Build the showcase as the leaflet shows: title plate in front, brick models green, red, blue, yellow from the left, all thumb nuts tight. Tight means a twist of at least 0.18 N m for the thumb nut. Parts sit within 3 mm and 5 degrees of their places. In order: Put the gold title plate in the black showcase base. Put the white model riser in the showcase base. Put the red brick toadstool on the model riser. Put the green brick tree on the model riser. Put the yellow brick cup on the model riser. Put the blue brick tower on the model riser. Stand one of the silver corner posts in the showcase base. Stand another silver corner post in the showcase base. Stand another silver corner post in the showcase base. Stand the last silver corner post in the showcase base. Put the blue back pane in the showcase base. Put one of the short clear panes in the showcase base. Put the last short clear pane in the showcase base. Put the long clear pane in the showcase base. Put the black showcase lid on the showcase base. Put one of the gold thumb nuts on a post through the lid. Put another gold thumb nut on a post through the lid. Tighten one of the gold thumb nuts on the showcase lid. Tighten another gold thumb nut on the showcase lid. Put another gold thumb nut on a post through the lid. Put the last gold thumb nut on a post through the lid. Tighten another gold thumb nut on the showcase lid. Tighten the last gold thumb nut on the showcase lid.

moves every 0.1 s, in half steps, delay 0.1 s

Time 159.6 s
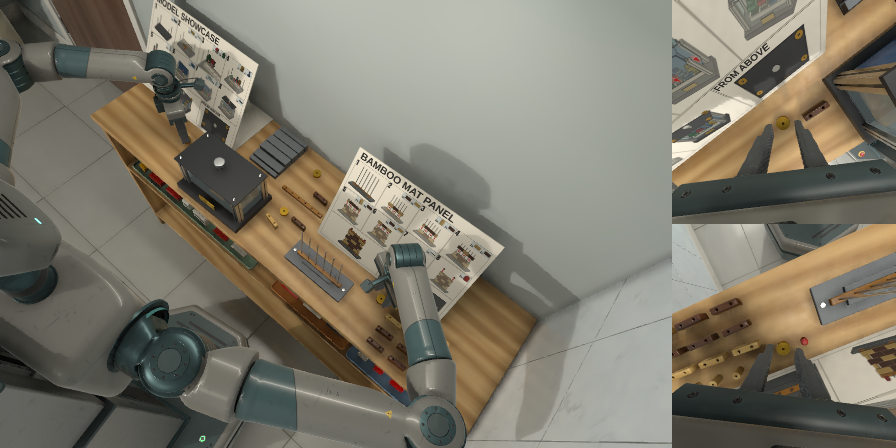C563 R555777335500600500467500594038e554692251 L407777460500600500536500407038e324698443

hold
hold
L498516502
L498532502
L498538502
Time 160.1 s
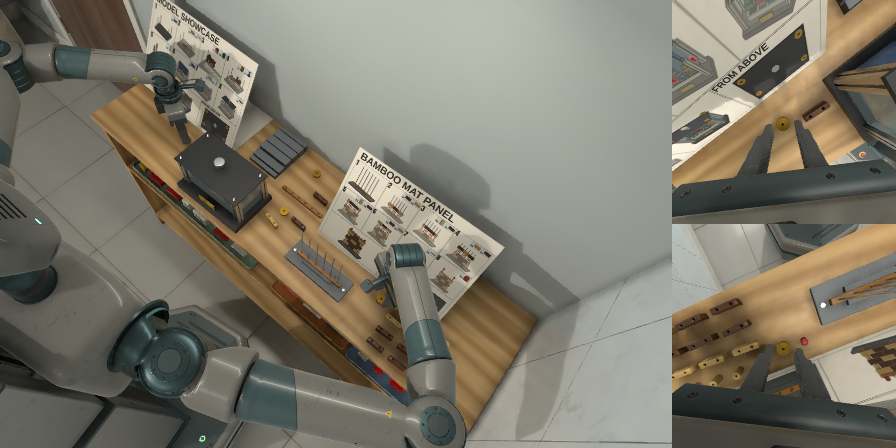C563 R555777335500600500467500594038e554692251 L408778460500600500536500407038e325699443

L498530500
L498518498
L498508498500500500482
hold
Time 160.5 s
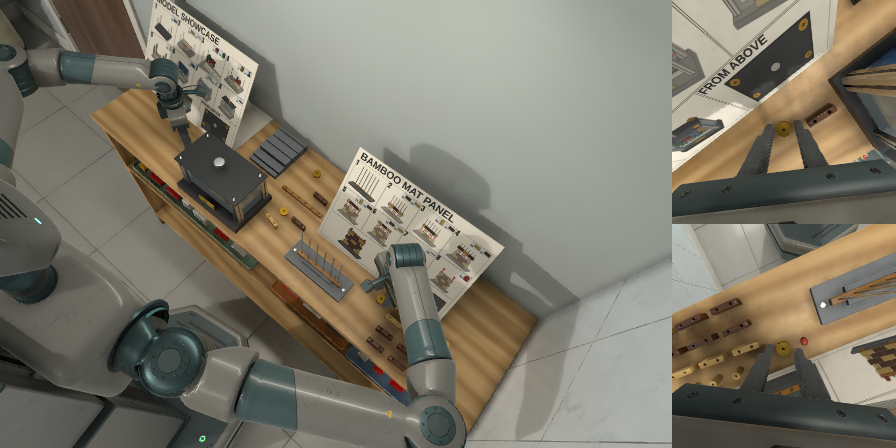C563 R555777335500600500467500594038e554692251 L407784460500600500536500407038e325702443

hold
hold
L498494500500498498493
L500472498500490498500
L503446495500474500504
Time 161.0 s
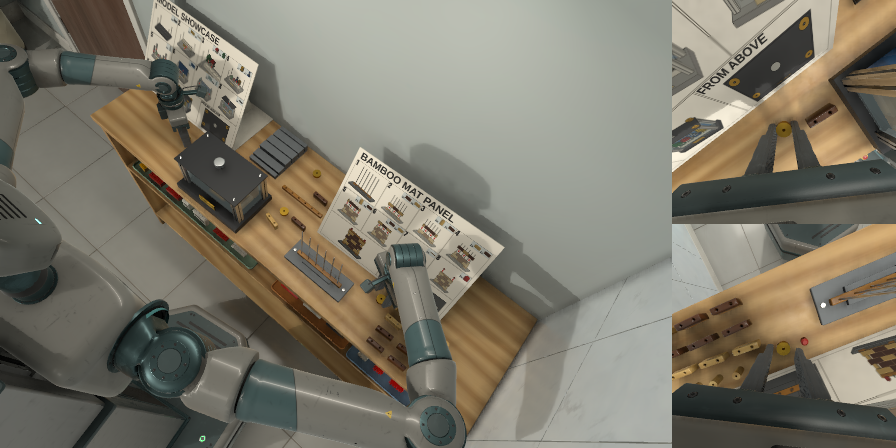C563 R555777335500600500467500594038e554692251 L407784460500600500537500407026e325702443

L511428490500448500500
L518426485500422500500
Re501498506 L523430480500404500500e523466506
L528434475500396500500
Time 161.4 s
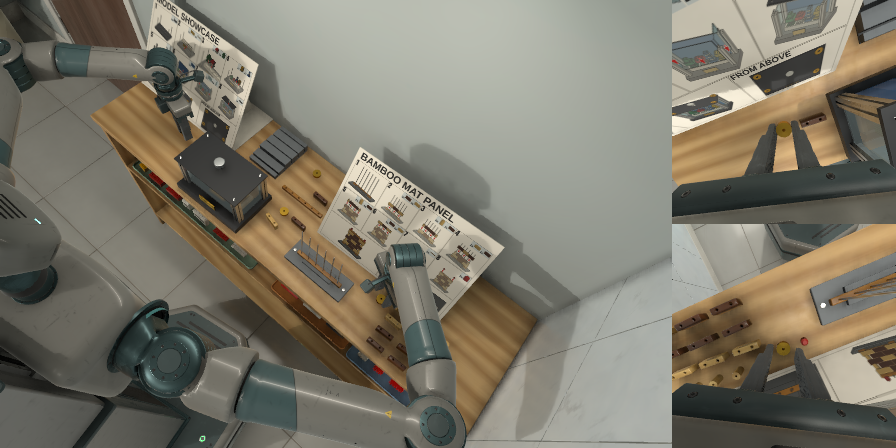C563 R555777335500600500467500594038e554692251 L410772459500600500565500424026e325698444

L532436472500396500500
L535438470500396500500
L537440469500396500500
L537442467500396500500
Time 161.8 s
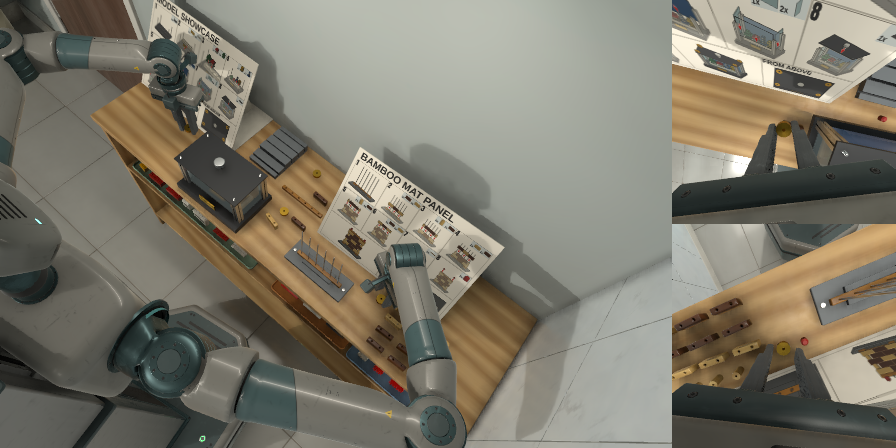C563 R555777335500600500467500594038e554692251 L416761454500600500597500477026e330692444

L539442467500394500500e541464503
L537442467500394500500
L539442467498394500500
L539442467498396500500
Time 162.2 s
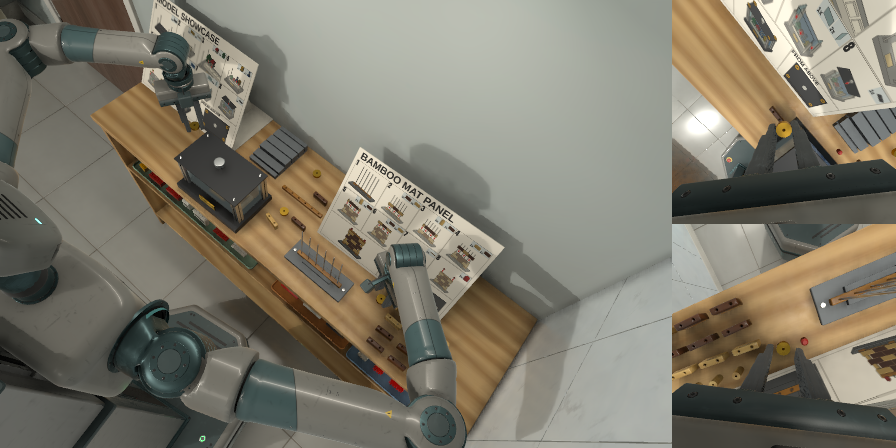C563 R555777335500600500467500594038e554692251 L423752449500600501592500539026e336687445

L541448467500396500500
L541458465500400500500
L532484472500426500500
L519510483498454500500
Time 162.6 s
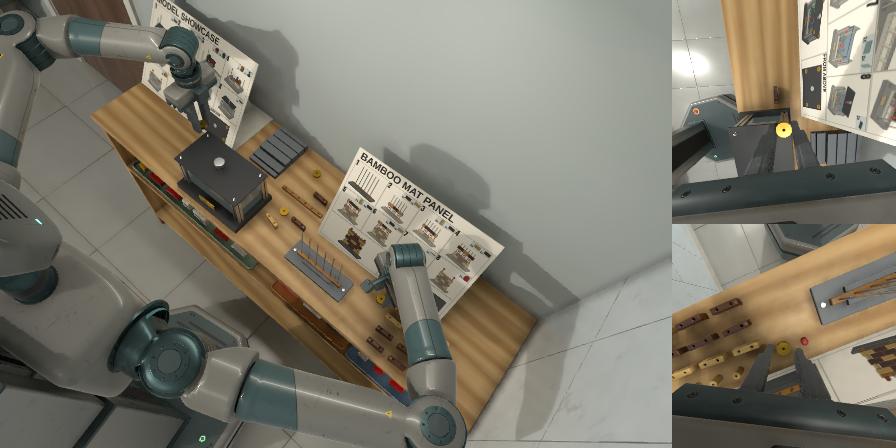C563 R555777335500600500467500594038e554692251 L430743443500600500553500585026e344681445

L507520493
hold
hold
hold
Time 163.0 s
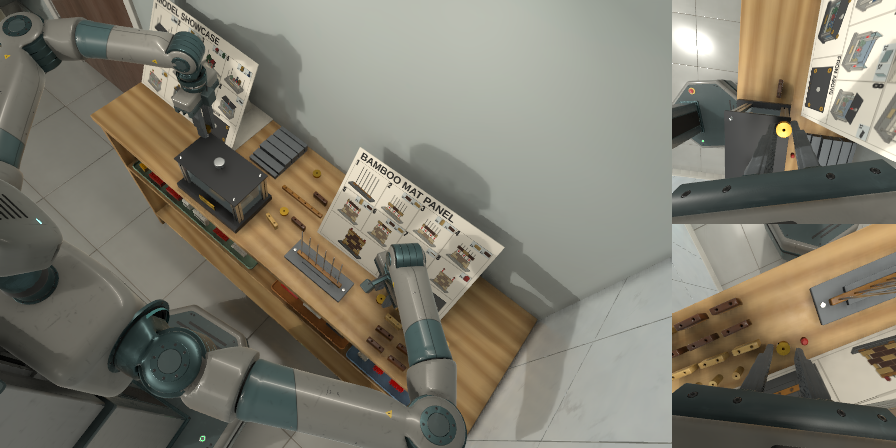C563 R555777335500600500467500594038e554692251 L432746442500600499541501591026e347682445

L496498499502500500500
hold
hold
R498516498 L498504500
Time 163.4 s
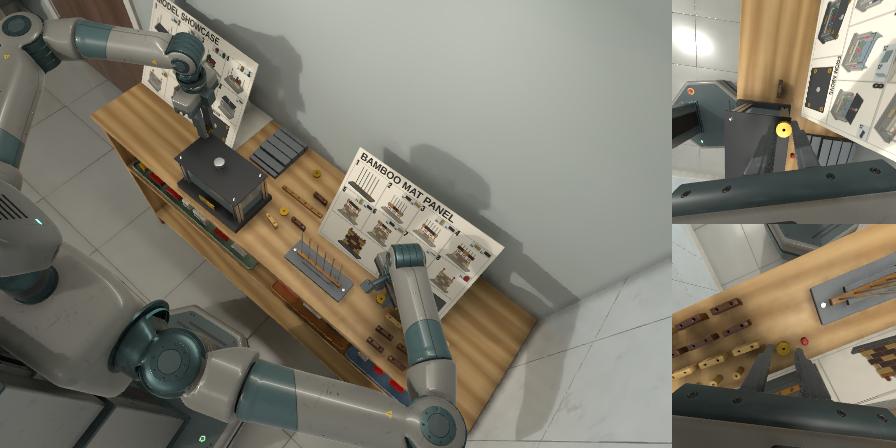C563 R555777335500600500467500594038e554692251 L432746441500600500541500591026e347682445

R500532498 L498510498
R500538498 L500514498
R500530498 L498514498
R498516498 L498514498
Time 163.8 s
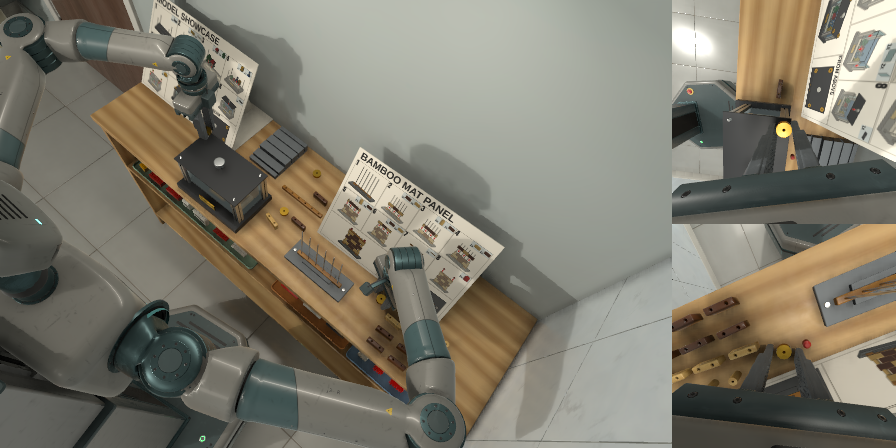C563 R556782335500600500467500594038e554693252 L432748441500600500541500591026e347682445

R498506498 L496514499
L498510498
hold
hold
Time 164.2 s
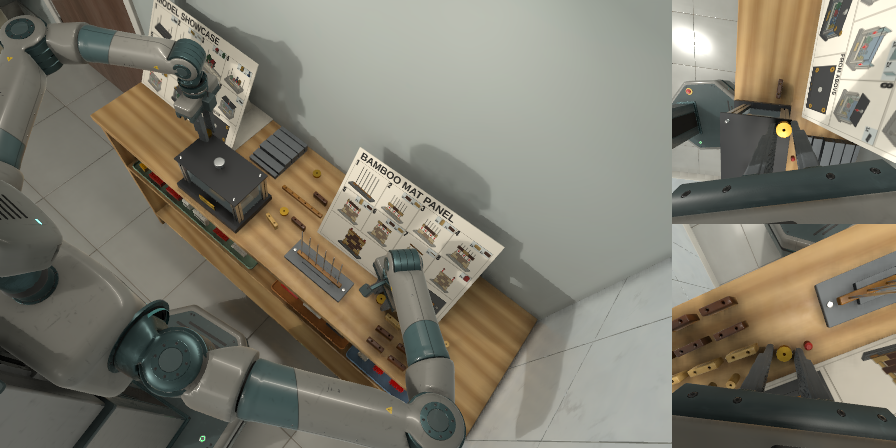C563 R556784335500600500467500594038e554694252 L432750441500600500541500591026e347684445

R498498500500500500483
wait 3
R498498500500500500493
hold
R498498498500500498504
hold
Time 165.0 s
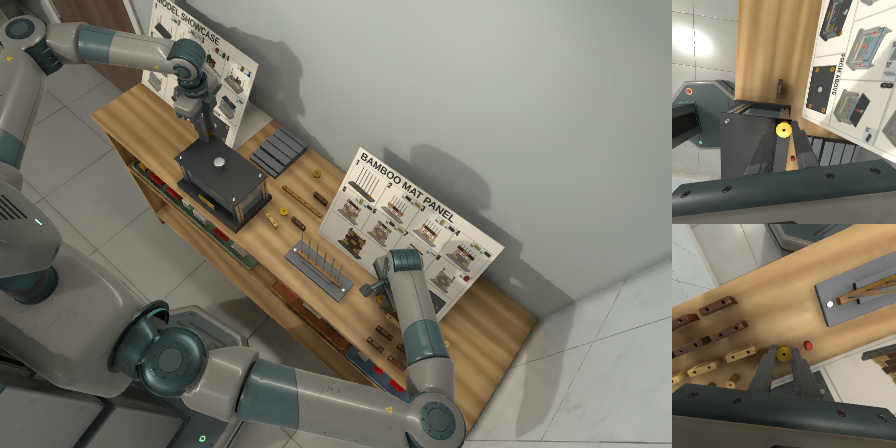C563 R556784335500600500467500594026e554694252 L432750441500600500541500591026e347684445

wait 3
R498498500
hold
hold
R498460500
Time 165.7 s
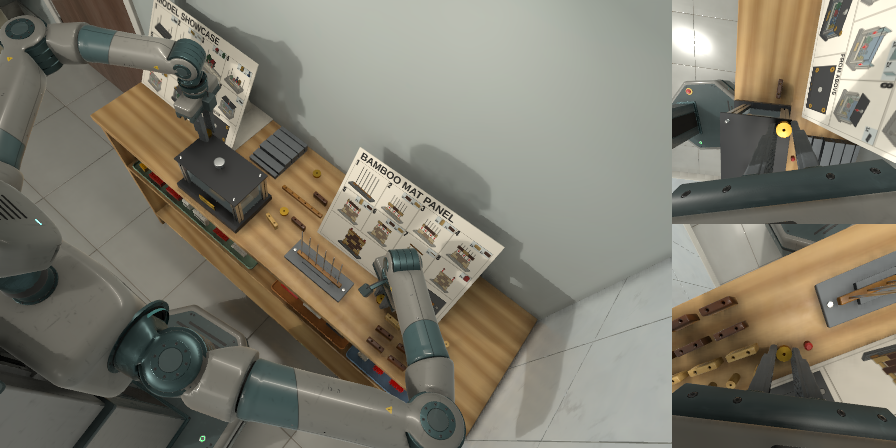C563 R556784335500600500467500594026e554694252 L432750441500600500541500591026e347684445

R498420500
R498376500
R496356499
R496346501e498462500
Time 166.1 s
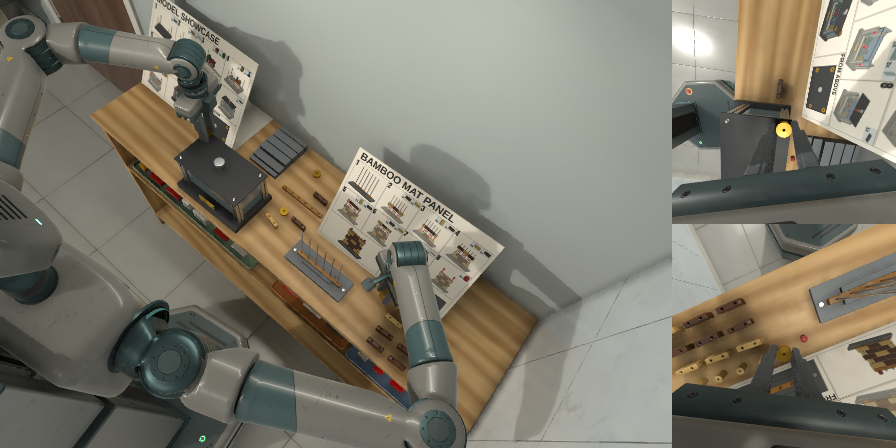C563 R556770335501600501467500594026e554692250 L432750441500600500541500591026e347684445

R490346504498496502500
R466362518498474500500
R435384535498452500500
R400424555498432500500
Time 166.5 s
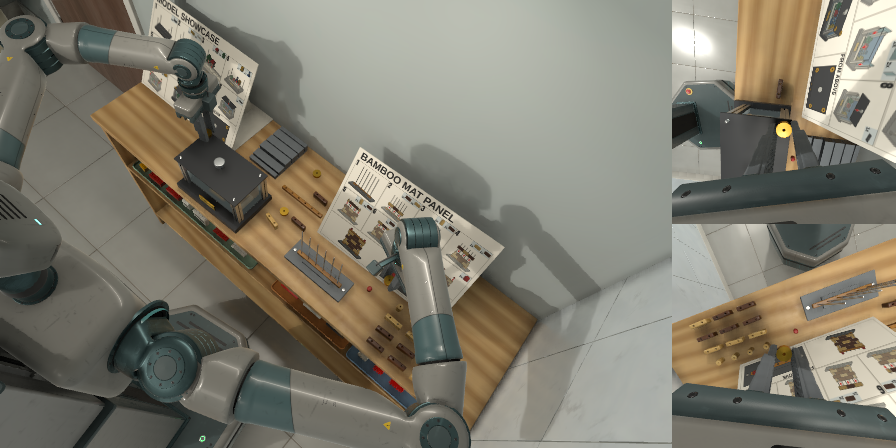C563 R553745336500600501459499591026e554686250 L432750441500600500541500591026e347684445

R377458567498426500500e514460593
R366486573500424500500e511462604
R363496576500424500500
R361498576500422502500
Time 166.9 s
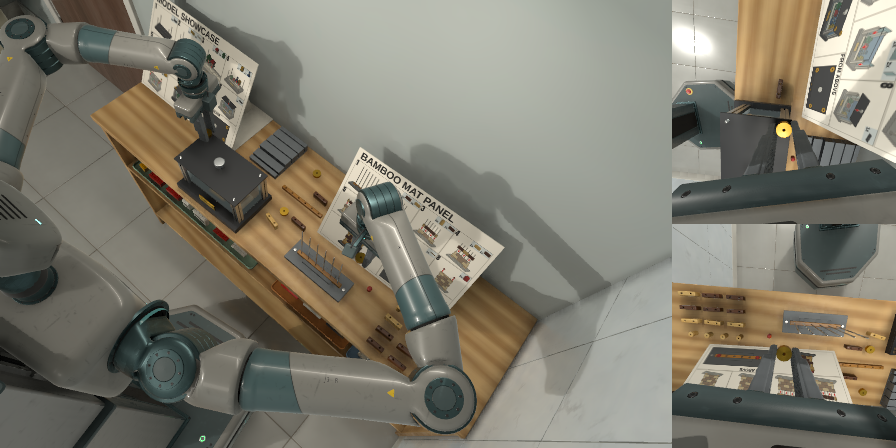C563 R533738348501600500424501565025e556679264 L432750441500600500541500591026e347684445

R361498576500422502500
R361498576500422502500e489470640
R361500576500424502500e480470645
R361500576500424502500e469472651
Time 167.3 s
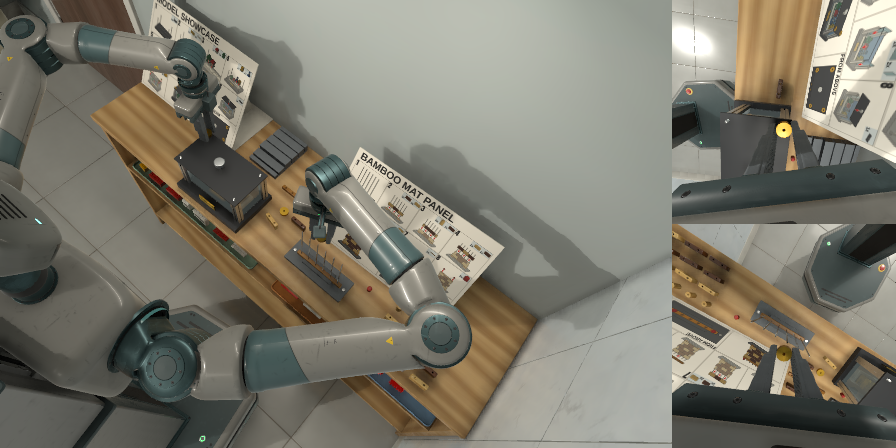C563 R509738361501600500403501524025e555674287 L432750441500600500541500591026e347684445

R361500576500424502500
R361498576500422502500
R361498576502422502500e438492652
R363500576502424502500e427494648
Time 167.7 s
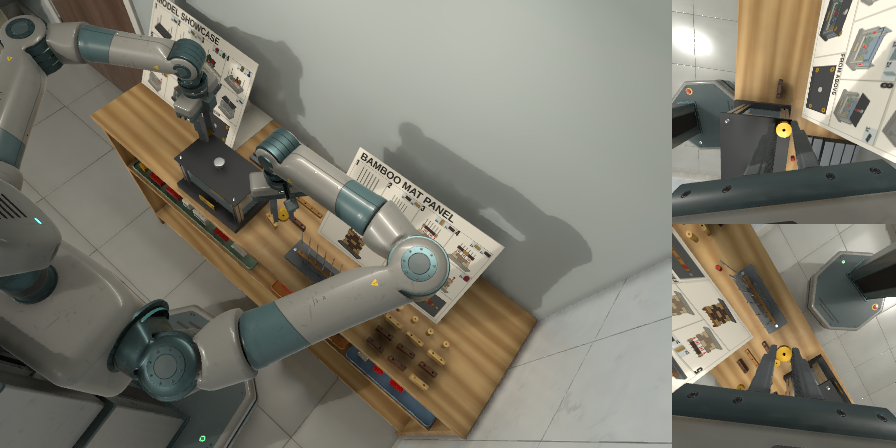C563 R485738374501600499403501477025e549669314 L432750441500600500541500591026e347684445

R365502575502426502500e420498641
R376512569500430502500e422510627
R391522561500436502500e429518607
R425536539502454502500
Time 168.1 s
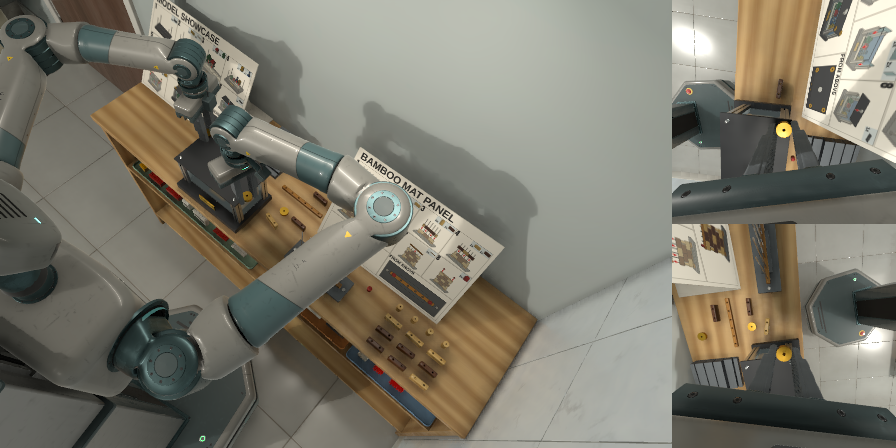C563 R463739387500600499422500438025e535668339 L432750441500600500541500591026e347684445

R459540521502474502500
R485530507
hold
hold
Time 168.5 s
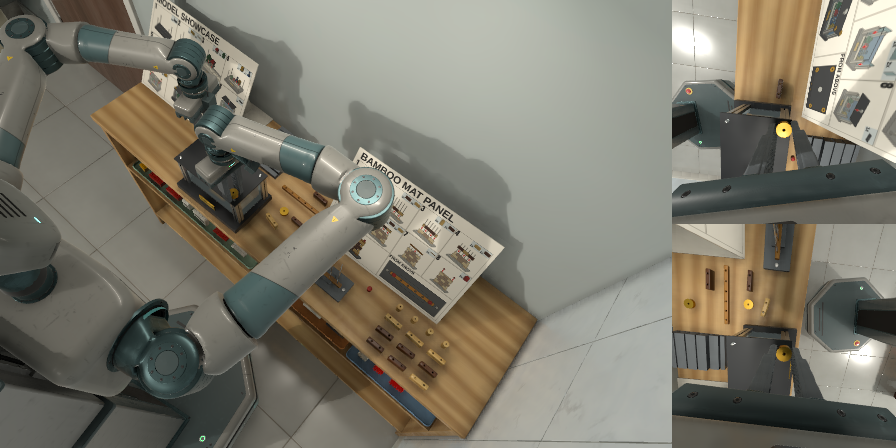C563 R455745391499600500433500426025e529673348 L432750441500600500541500591026e347684445

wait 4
R502500498
hold
hold
R500498498
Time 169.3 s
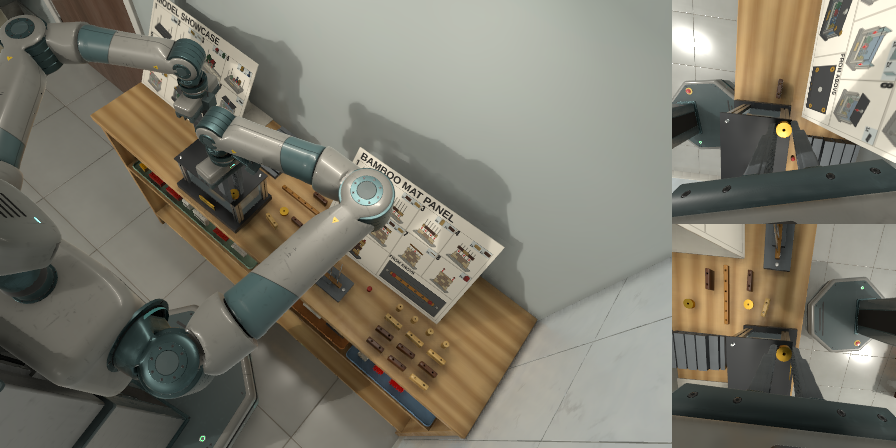C563 R455746391499600500433500426025e529673348 L432750441500600500541500591026e347684445

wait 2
R495504497
R493508497
R495512497
R498512498
R498514498
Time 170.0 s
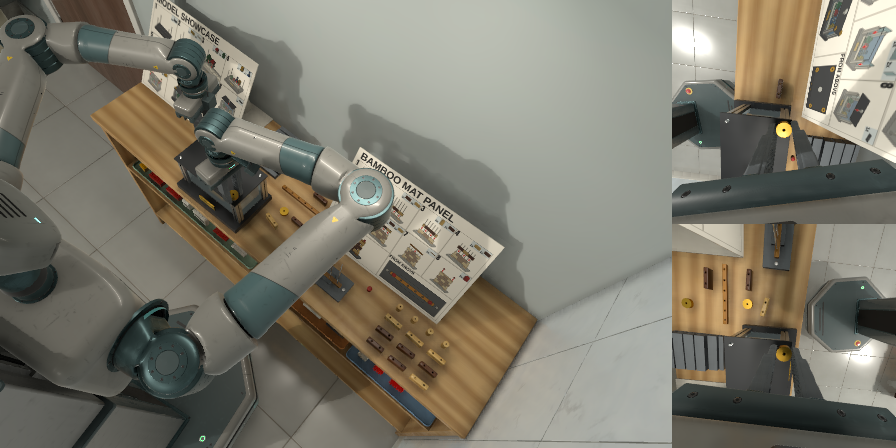C563 R455747391500600500433500426025e529674349 L432750441500600500541500591026e347684445

R498516498
hold
R500506498
hold
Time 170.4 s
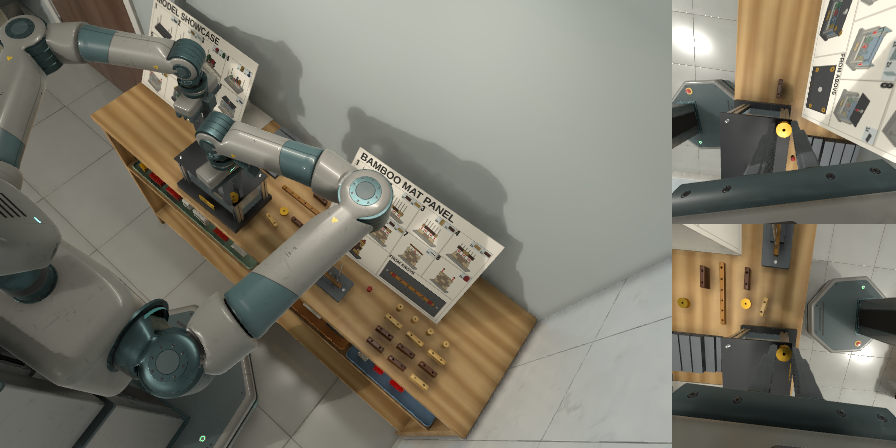C563 R455750391499600500433500426025e529676349 L432750441500600500541500591026e347684445

hold
L498502500500546500492
L498502500500594500500
L498500500500628500500e500504500
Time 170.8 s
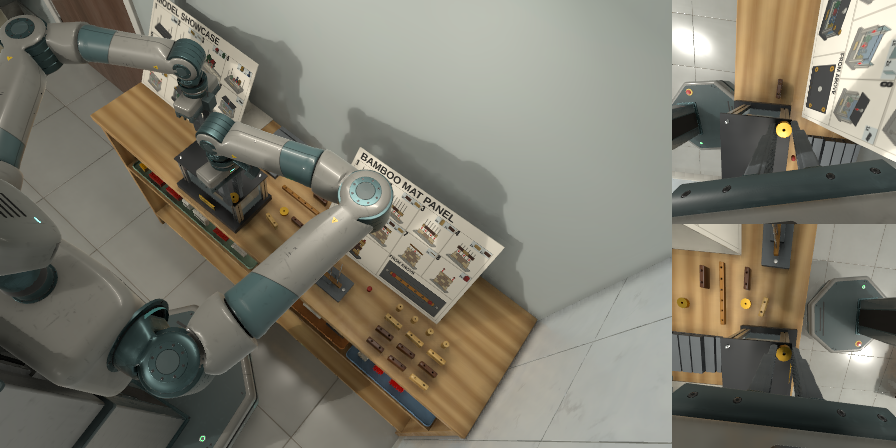C563 R455750391499600500433500426025e529676349 L432750441500600500546500589026e347684445

L498500500500640500500
L498500500500642500500
L498500500500642500500
L498500500500642500500
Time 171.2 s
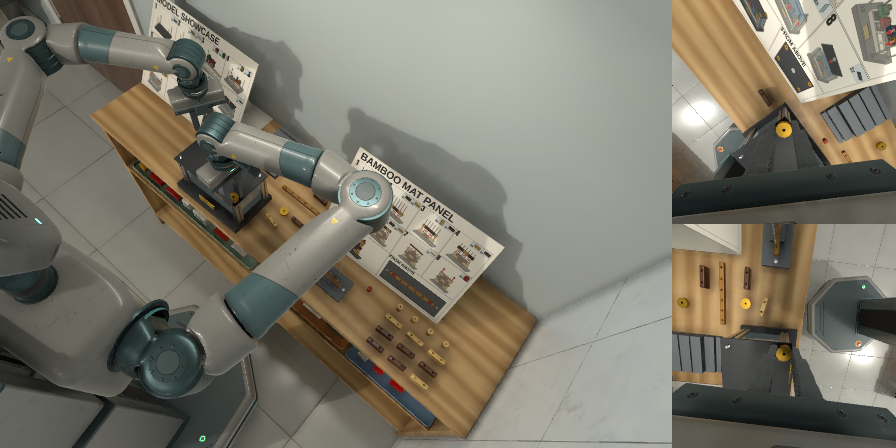C563 R455750391499600500433500426025e529676349 L432750441500600500596500530026e347685445

R500498498500500500492 L498500500500642500500
R500500498500530500500 L500500500500644500500e504510501
R500500498500574500500 L500500500500644498500
R500500498500614500500 L500500500500644498500
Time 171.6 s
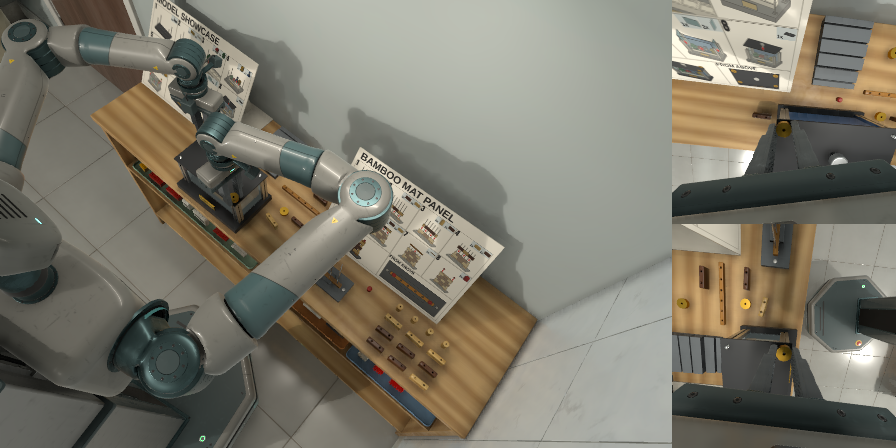C563 R455750391499600500430500429025e529676349 L432750441500600500585500448026e347686446

R500500498500632500500e492482501 L500500500500642498500
R498500498500638500500 L502500500500642500500e502502500
R498500498500638500500 L502500500500642498500
R498500498498640500500 L502500500500644498500
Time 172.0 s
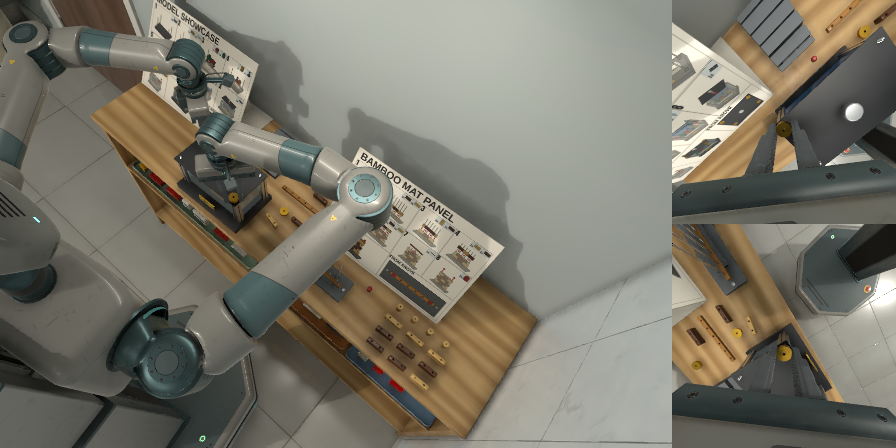C563 R455750391500600501400500493025e528673349 L432750441500600500517500401026e347687446

R498500498498640502500e494484501 L502500498500644498500
R496500499500640502500 L502500498500644500500
R496500499500640502504 L502500498500642500500
R496500499502640502500e494480499 L502500498498642500500
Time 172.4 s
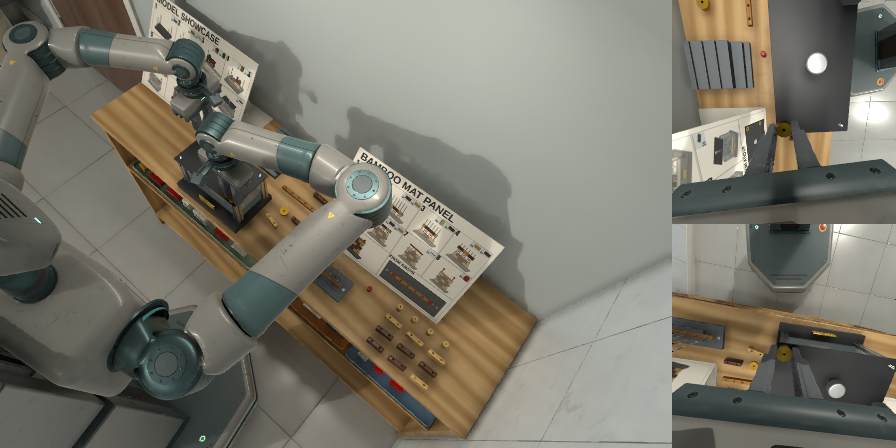C563 R455750391500600500429500570025e527669349 L432750442500600500437500423026e347688446

R498500500502640502500 L501500496498644500500
R498500500502640502500 L501500496498644500500
R498500500502640502500e493476497 L499500496498644500500
R498500500502640500500 L499500496498642500500
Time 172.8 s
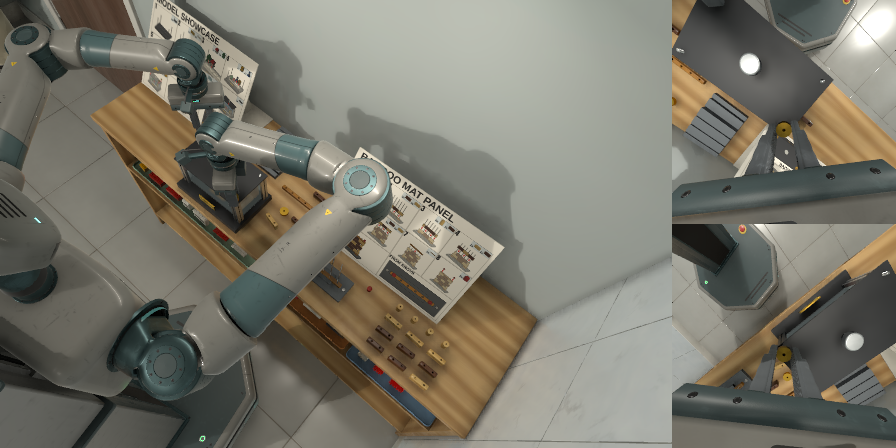C563 R455750390500600500505500600024e526665348 L432750442500600500400500497026e347689446

R498500500500640500500 L499500496500642500500e502500500
R498498500500640500500 L499500496500642500500
R498498500502640500500e490476500 L499500496500642500500
R498498500502640500500 L497500496500640500500
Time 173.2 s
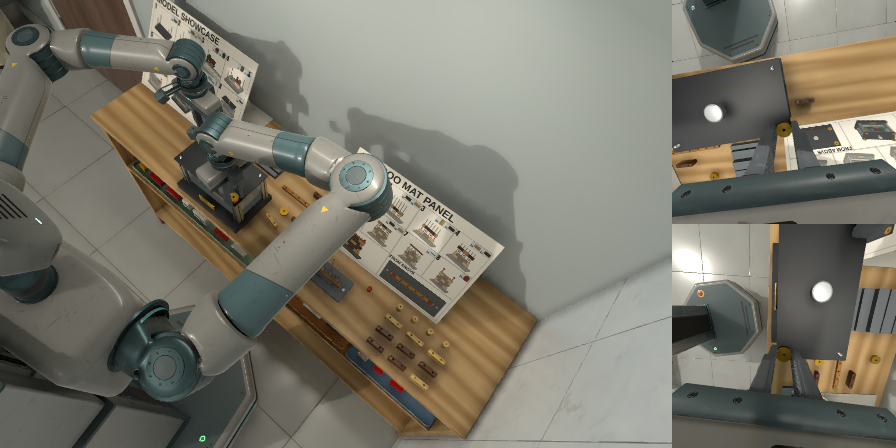C563 R455750390500600499578500563024e525661348 L432750442500600500432500573026e347690446

R498498500502638500500e488468500 L497500496500574500500
R498498500500638500500 L498500498500482500515
R498498500500640500500 L498500498500404500508
R498498500500640500500e484468499 L498500498500370500500
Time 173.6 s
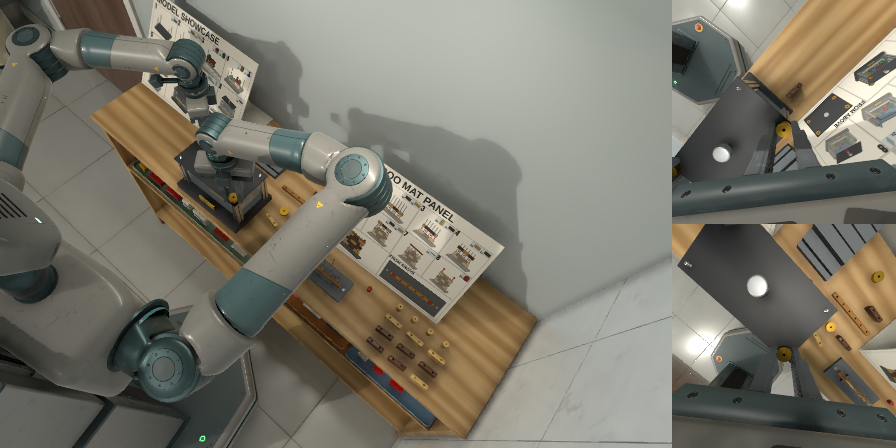C563 R455750390500600500599500485024e523656347 L432750442500600500475500597026e347690446

R498498500502640500500 L497500496500358500500
R498498500500640500500 L497500496500356500500
R498498500500640500500 L497500496500356500500
R498498500500640500500e476462500 L500498498500356500500e504494499
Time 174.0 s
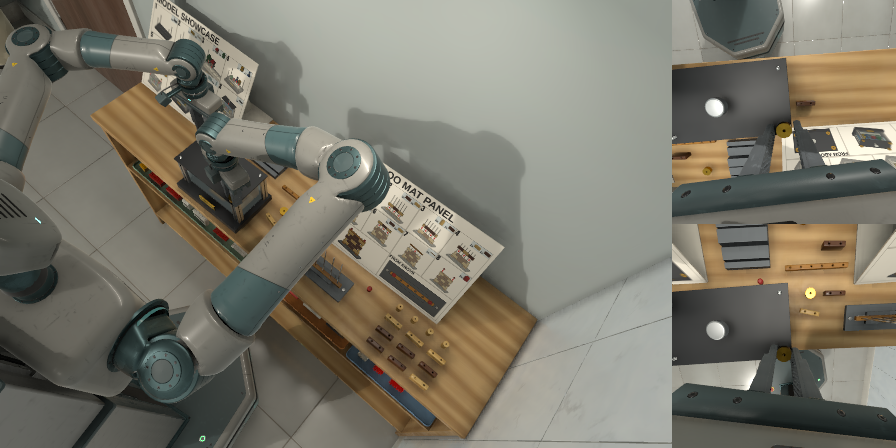C563 R455750390500600500563500422024e520650347 L432750441500600500419500558034e347690446

R498498500500604500500 L500498498500358500500
R498498500500518500500 L500498498500358500500
R498498500502432500515 L500498500500358500500
R498498500502380500510 L500498500500358500500
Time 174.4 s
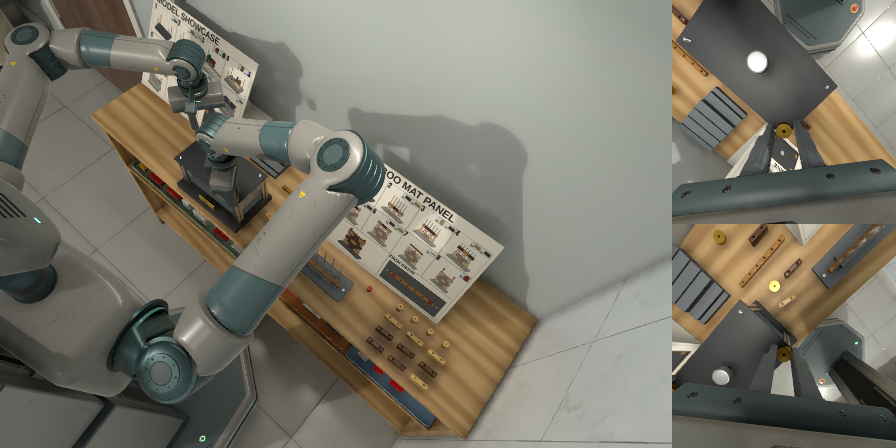C563 R455750390500600500497500400024e517645347 L432750441500600500406500466034e347689446

R498500498500362500500 L500498498500358500500e502494500
R500500498500358500500 L499498496500358500500
R500498498500358500500e519538503 L500498498502358500500
R500498498502358500500 L500496498502358500500
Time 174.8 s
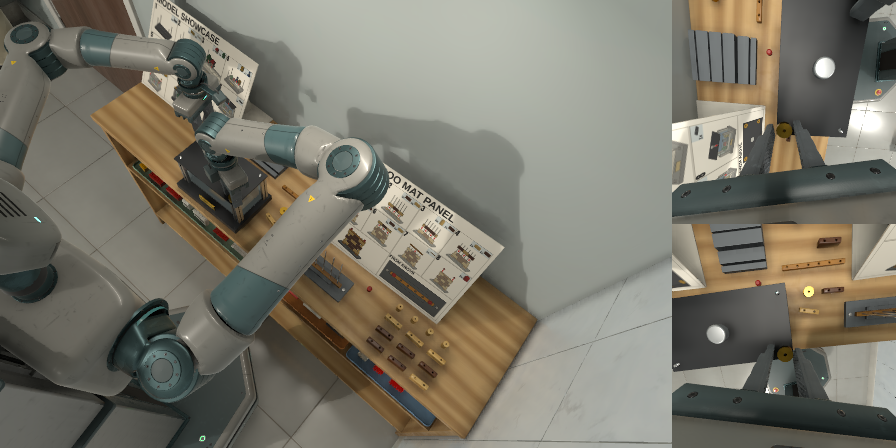C563 R455750391500600500567500425034e521651347 L432750442500600500464500407034e347688446

R500498498502358500500 L500498498500358500500
R499500496500358500500e515534504 L500498498500358500500
R502498498500358500500 L500498498500358500500
R500498498500358500500 L500498498500358500500e504490499
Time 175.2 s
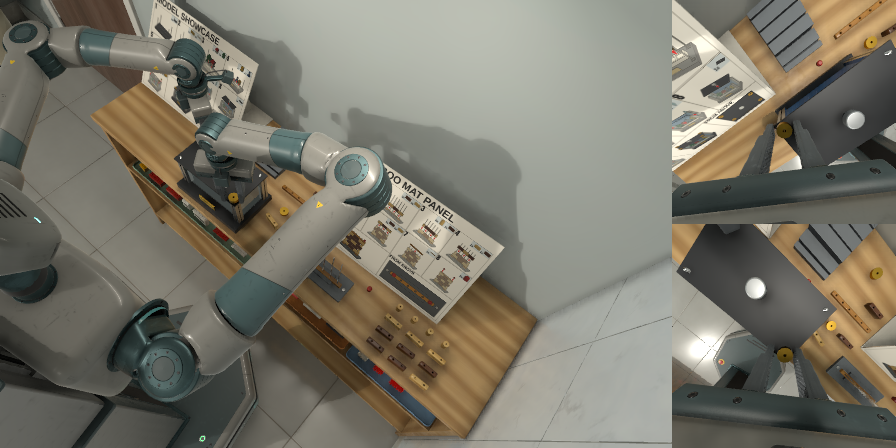C563 R455750391500600500600500501034e524657348 L432750442500600500547500412034e347687446

R500498498500358500500 L499498496500358500500
R500500498502358500500e507532505 L499498496500358500500
R500500498502358500500 L500498498500358502500
R500500498502358500500 L500498498500358502500
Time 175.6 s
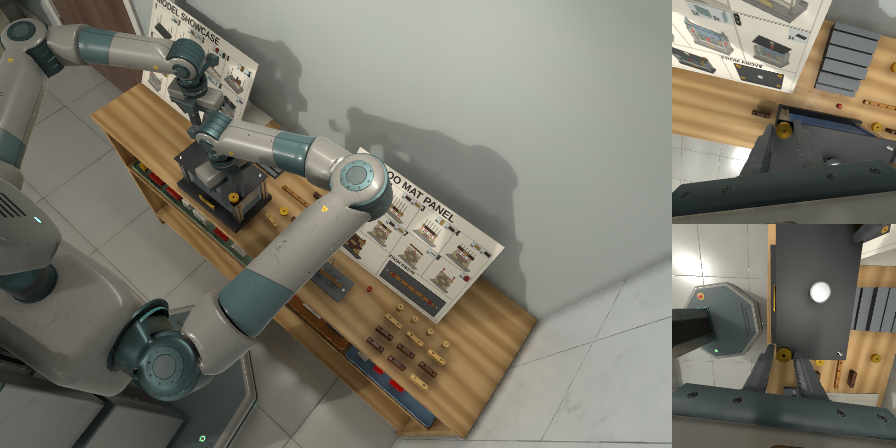C563 R455750391500600500564500576034e526662348 L432750441500600499597499478034e347686446

R500498498500358498500e507528505 L500498498502358502500
R500498498500358498500 L500498498502358500500
R500498498500358498500e505520503 L500498498502358500500
R500500498500358500500 L500498498500400500500
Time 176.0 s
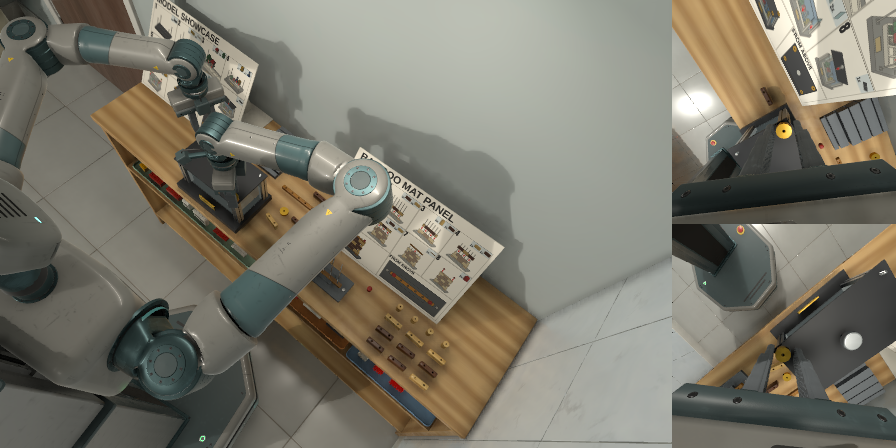C563 R455750391500600500484500599034e527667349 L432750441500600500581500559034e347685445

R500498498500358500500 L500498498500490500500
R500500498500358500500e507526503 L500498498500574500486e504500499
R500498498500358500500 L500498498500624500500
R500498498502358500500 L500498498500638500500
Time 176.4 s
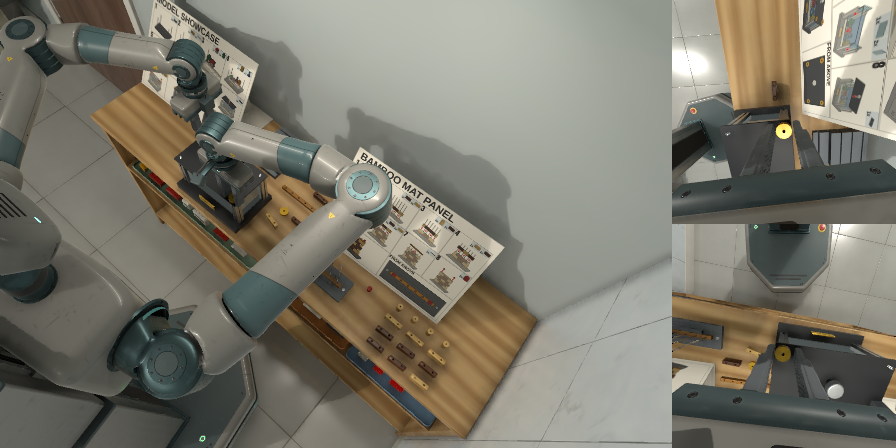C563 R455750391500600500415500553034e528671349 L432750441500600500565500576026e347684445

R499500496502358500500e502522502 L500498498500642500500
R499498496502358498500 L500498498500642500492
R500498498500358498500e503534506 L500498498500642500500
R500498498500374498500e503550508 L500498498500642500500
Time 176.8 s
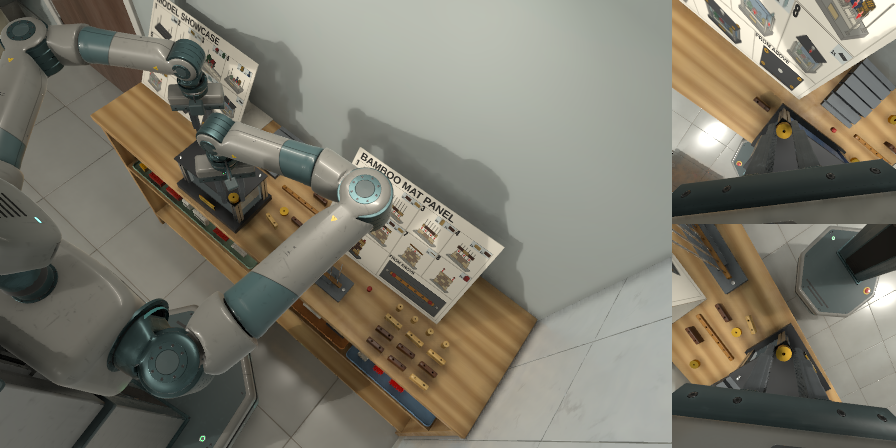C563 R455750391499600500404500471034e529674349 L432750442500600500600500502026e347686446

R500500498500454500500 L500498498500642500500
R500500498500544500485 L500498498500642500500
R500498498500610500500 L500498498500642500500e502502500
R500498498500634500500 L500498498500644500500
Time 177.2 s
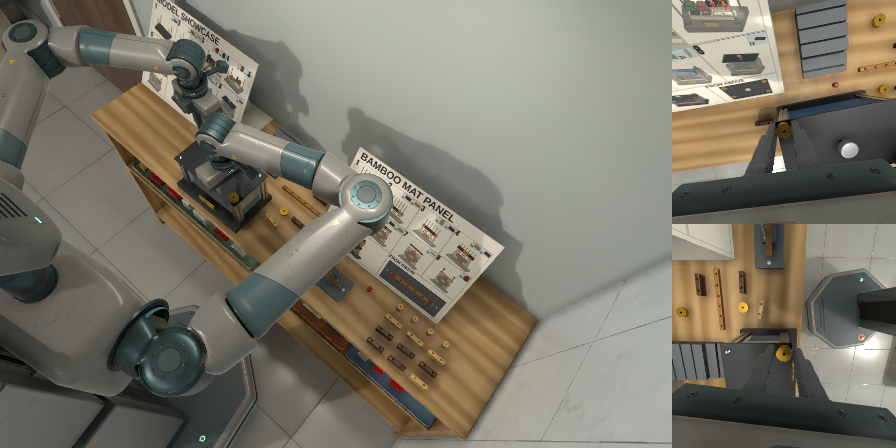C563 R455750391500600500422500437026e529680350 L432750442500600500567500426026e347687446

R500498498500640500500e496484501 L500498498500644500500
R498498498500642500493 L500498498500642500500
R498498498500642500500 L500498498500642500500
R498498498500642502500e498484498 L500498498500642500500
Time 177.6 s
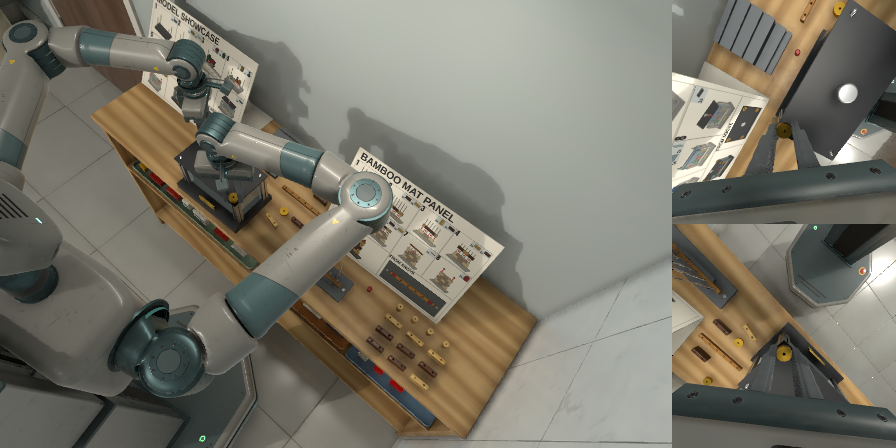C563 R455750391500600500401500514025e529677349 L432750441500600500487500401026e347687446

R498498498500642502500 L500498498500642500500
R496498499500642502500 L500498498500642500500
R496498499500642502500 L500498498500642500500
R496498499500642502500e496482499 L500496498500642500500
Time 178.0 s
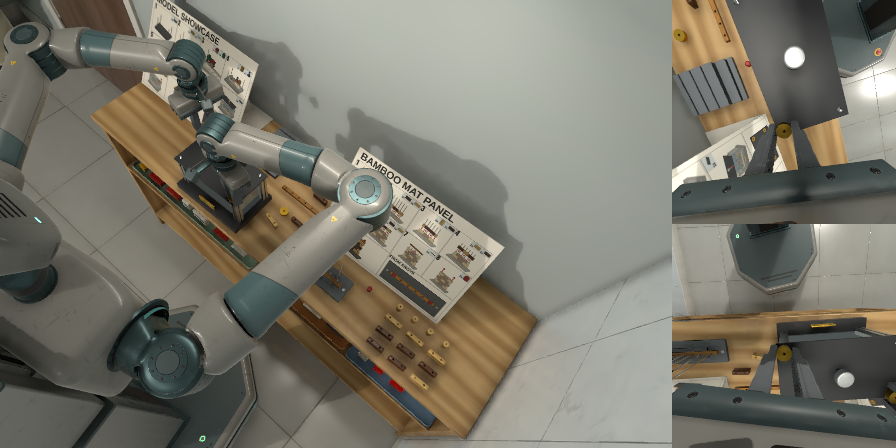C563 R455750391500600500446500584025e528674349 L432750441500600500417500444026e347689446

R496498499500642502500 L500496498500642500500
R498498500500644500500 L500496498500642500500
R498498500500642500500 L500496498500642500500e502500500
R498498500500642500500e496478499 L500496498500642500500
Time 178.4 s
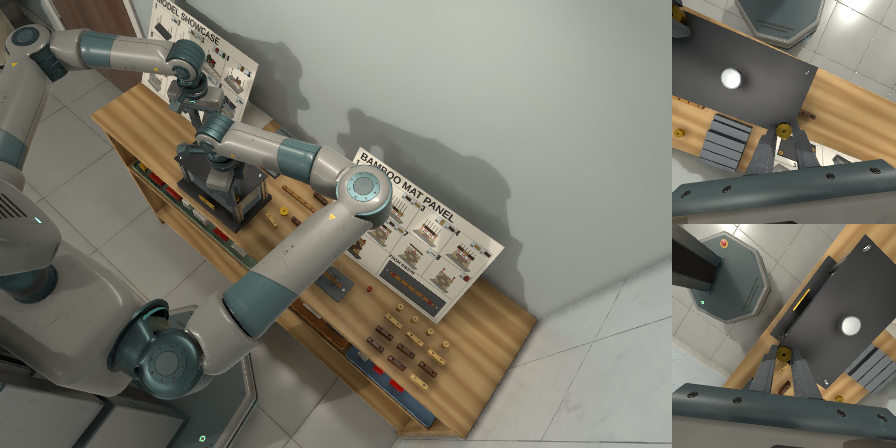C563 R455750390500600500528500596024e528671349 L432750441500600500403500526026e347690446

R498498500502642500500 L500496498500642500500
R498498500502642500500 L500496498500642500500
R498498500502642500500 L500496498500622500500
R498498500502642500500e494478499 L500496498500538500500
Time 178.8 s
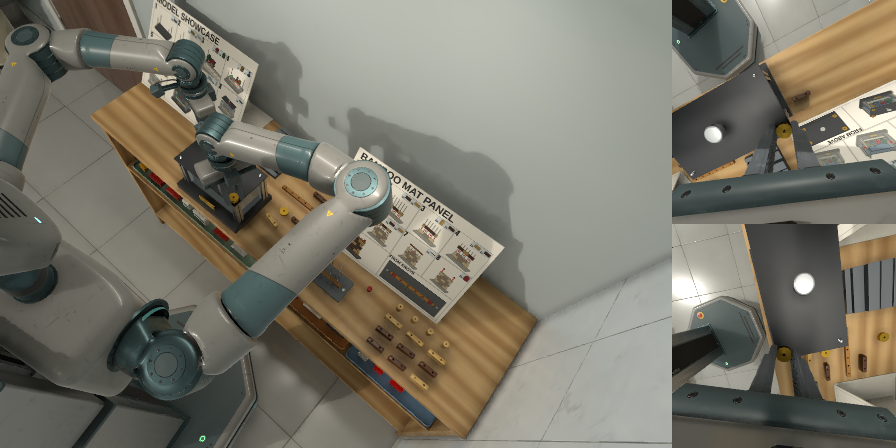C563 R455750390500600500591500542024e527667349 L432750441500600500456500590026e347690446

R498498500502636500500 L500496498500456500500
R498496500502596500500 L500496498500434500500
L500496498500458500500
hold
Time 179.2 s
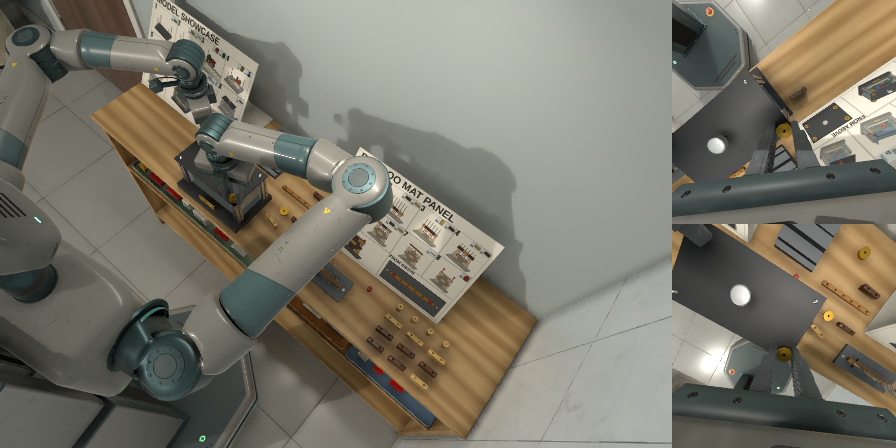C563 R455750390500600500594500465024e526664348 L432750441500600500458500591026e347690446

hold
hold
R498496500500548500500e494488501 L500496498500452500514
R498496500500596502500 L500496498500404500508
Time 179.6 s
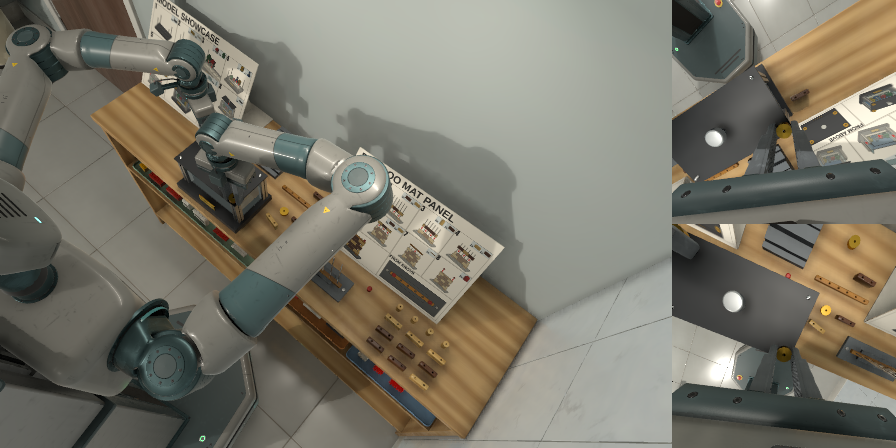C563 R455750390500600500591500459024e526663348 L432750441500600500452500588026e347690446

R498496500500630502500 L500496498500370500500
R498496500500638500500e489472498 L500500498500360500500
R498496500500640500500 L500500498500358500500
R498496500500638500500 L500500498500358500500e502492500
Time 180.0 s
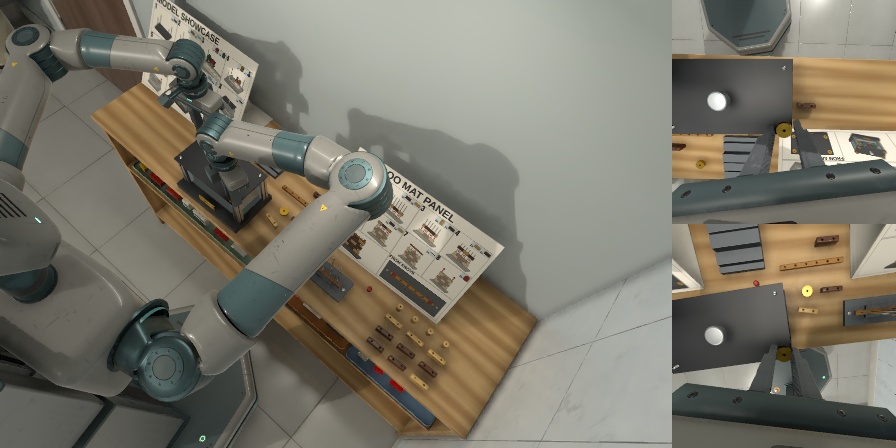C563 R455750390500600500548500412024e525659348 L432750441500600500409500541034e347690446

R498496500500574500500 L498498498500358500500
R498496500500482500515 L498498498500358500500
R498496500502406500510 L498498498500358500500
R498496500502370500500e509528505 L500498498500358500500
